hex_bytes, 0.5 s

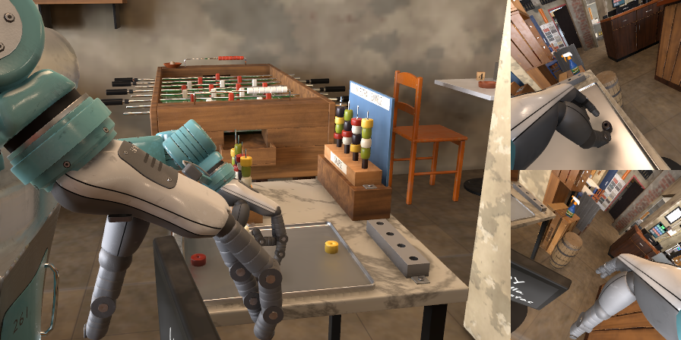R -56 216 319, 0 100 0, 100 0 9, 96, tips 15 -12 123, 21 106 124, 4 106 125. L 6 400 755, 6 93 -37, -99 0 -16, 22, tips 15 -21 124, 15 -71 126, 6 -44 74. Base. Camera 447, 0 31 95, 100 1 0

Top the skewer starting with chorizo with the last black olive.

8008008008008008000008008008008008008008008008007EB801912800800800EA38037A97FC809868802800800800800800800
